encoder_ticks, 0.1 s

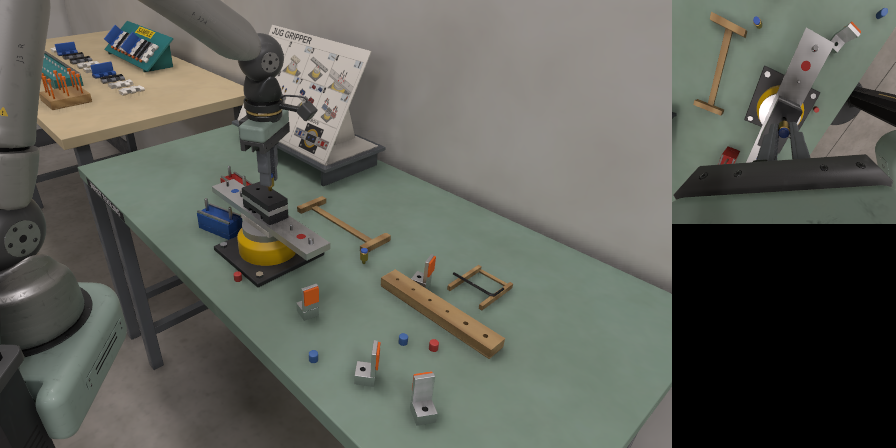R joints 25 18 -26 114 10 51 52, 345 -321 990, 0 1 -100, -95 31 0, 16. Torso joints 512. Base. Camera -528 -466 1433, 85 2 -53, 2 -100 0
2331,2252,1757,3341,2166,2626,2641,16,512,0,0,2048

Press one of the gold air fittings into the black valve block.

2333,2257,1759,3344,2169,2617,2638,0,512,0,0,2048
